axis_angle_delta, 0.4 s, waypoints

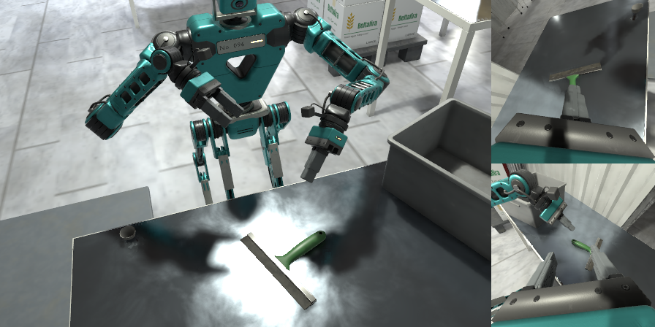R 460 -125 1096, 63 58 -52, 76 -58 28, 65. L 604 20 978, 46 -63 -63, -86 -15 -49, 0. Camera 1256 -281 1671, -72 17 -67, 27 96 -6

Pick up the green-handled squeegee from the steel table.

right position: 0.0 0.0 0.0
left position: 0.7 0.3 -1.6; rotation: -0.63 0.51 0.59 6.2; gripper: 4.0
